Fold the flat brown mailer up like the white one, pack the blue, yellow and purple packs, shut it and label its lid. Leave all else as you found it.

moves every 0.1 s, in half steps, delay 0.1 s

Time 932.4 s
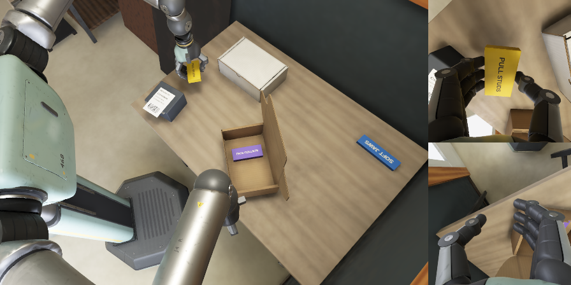C566 R487709282500600500466500594045t500468644i523531647m500531647r477530647e464608218 L455710419500600499597500522045t500532645i523470647m500470647r477469646e392613449

L498492500500440502500e506498497
L498500500502436500500e509490495
R498498500 L500498498502438500500e511488493
L498498498500440500500
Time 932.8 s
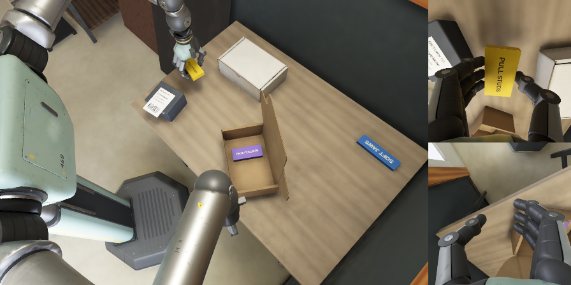C566 R487709282500600500466500594045t500468644i523531647m500531647r477530647e464608218 L456709419500600500577500564045t500532645i523470647m500470647r477469646e393612449

L498496498500438500500
L496496500500438500500e504504498
L498498500500440500500
L498498500500442500500
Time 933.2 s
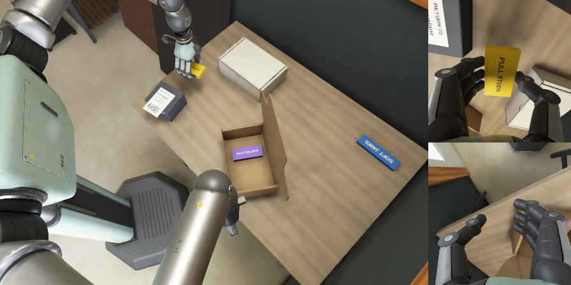C566 R487709282500600500466500594045t500468644i523531647m500531647r477530647e464608218 L456709419500600499540501592045t500532645i523470647m500470647r477469646e393613449

L498498500500442500500e504502498
L498498498500442500500e507486495
L498496498502444500500
L498496498502450500500
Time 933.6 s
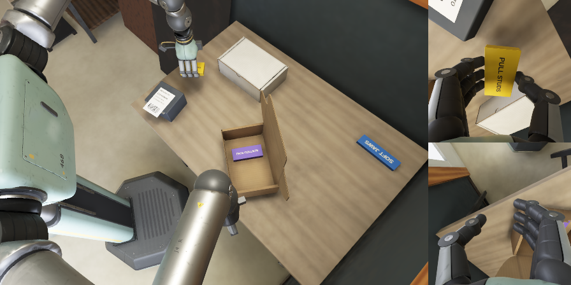C566 R487709282500600500466500594045t500468644i523531647m500531647r477530647e464608218 L456709419499600500497500600045t500532645i523470647m500470647r477469646e393612449

L498498498500458498500
L498498500500468498500
L496498500500480500500
Le506496497
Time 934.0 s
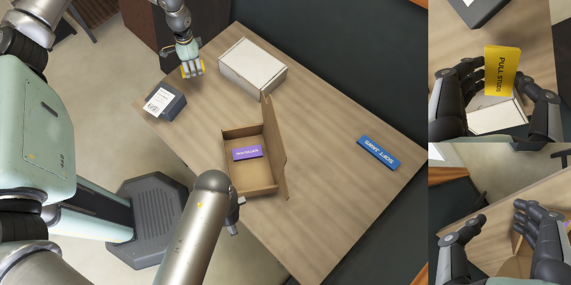C566 R487709282500600500466500594045t500468644i523531647m500531647r477530647e464608218 L456709419500600500472500596045t500532645i523470647m500470647r477469646e393613449

hold
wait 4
R498498498
L498496498
hold
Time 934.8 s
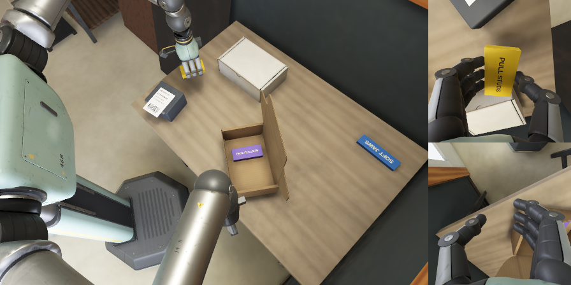C566 R487709282500600500466500594045t500468644i523531647m500531647r477530647e464608218 L455710419500600500472500596045t500532645i523470647m500470647r477469646e393612449

R498500498
hold
B501499499
B507493492
B517483479
B527472467
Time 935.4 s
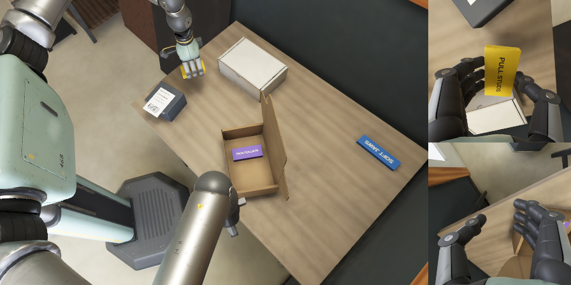C566 R488708279500600499467501595045t500468644i523531647m500531647r477530647e466608212 L459709417500600499473501596045t500532645i523470647m500470647r477469646e401612445

B532466461
B531467463
B524475471
B514487483
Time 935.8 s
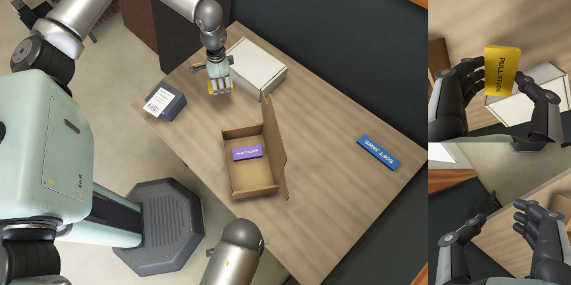C566 R502710251499600500478499598045t500468644i523531647m500531647r477530647e470608191 L489710392499600500485500599045t500532645i523470647m500470647r477469646e431612429

hold
R486488514
hold
hold
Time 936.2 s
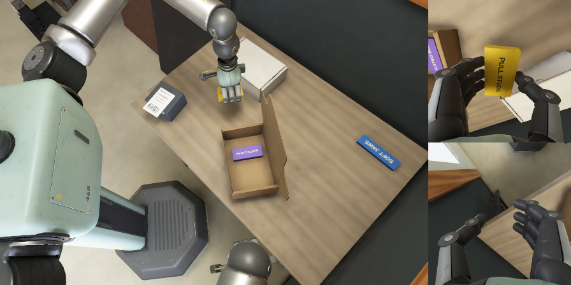C566 R501708250500600500480500598045t500468644i523531647m500531647r477530647e470607189 L490709390500600500486500599045t500532645i523470647m500470647r477469646e432612429

hold
hold
hold
hold
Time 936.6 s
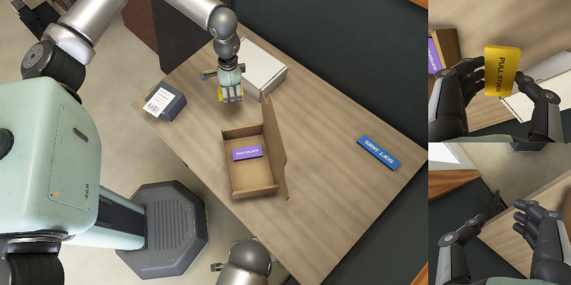C566 R503709249500600500480500598045t500468644i523531647m500531647r477530647e470608189 L492710389499600500486500599045t500532645i523470647m500470647r477469646e433612428

hold
L498498496
L505498468
L512500434
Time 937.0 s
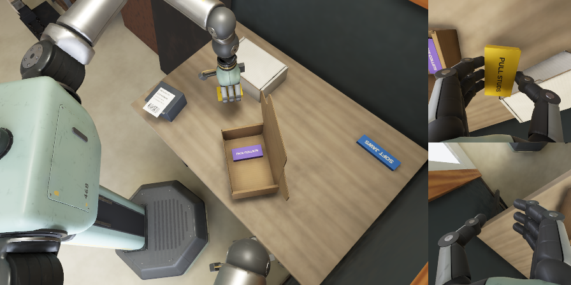C566 R502709249500600500480500598045t500468644i523531647m500531647r477530647e470608189 L491709389500600500486500599045t500532645i523470647m500470647r477469646e435612428

L519500401
L523500377e582484426
L522500369e586474410
L524500369500500498500e579488406
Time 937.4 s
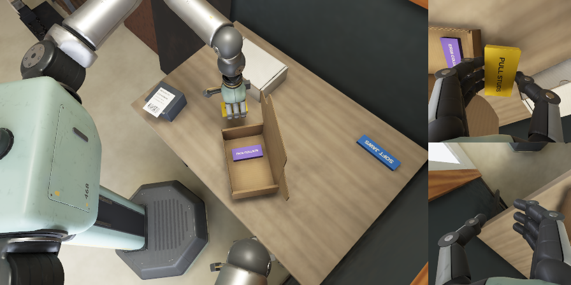C566 R502709249500600500480500598045t500468644i523531647m500531647r477530647e470608189 L496710366499600500486500599045t500532645i523470647m500470647r477469646e451609413

L522500371e571502404
L522502371500498498500e565508402
L523504375e559512394
L523510383e549516397
